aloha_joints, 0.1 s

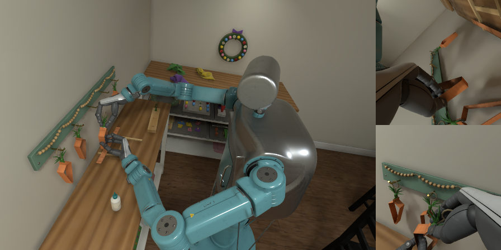R joints 87 20 -57 81 54 -63 61, 673 -12 265, 10 55 -83, 99 3 14, 2, tips 16 37 124, 22 55 125, 4 54 125. L joints 79 30 -93 91 -67 -34 58, 673 22 191, 100 -7 5, 8 96 -26, 0, tips 15 -43 123, 21 -52 124, 4 -54 124. Torso joints 233. Base. Camera 362 623 825, -3 -79 -62, -99 -8 14
[1.377, 0.529, -1.629, 1.583, -1.169, -0.594, 1.016, 0.00, 0.015, -0.043, 0.123, 0.021, -0.052, 0.124, 0.004, -0.054, 0.124, 1.521, 0.352, -0.990, 1.418, 0.937, -1.100, 1.058, 0.03, 0.016, 0.037, 0.124, 0.022, 0.055, 0.125, 0.004, 0.054, 0.125, 0.233, 0.000, 0.000, 0.000]

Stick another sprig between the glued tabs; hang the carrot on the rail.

[1.377, 0.530, -1.629, 1.583, -1.171, -0.595, 1.017, 0.00, 0.019, -0.073, 0.107, 0.019, -0.030, 0.112, 0.005, -0.044, 0.119, 1.488, 0.369, -0.967, 1.432, 0.947, -1.059, 1.066, 0.00, 0.016, 0.044, 0.122, 0.021, 0.050, 0.123, 0.004, 0.052, 0.125, 0.233, 0.000, 0.000, 0.000]
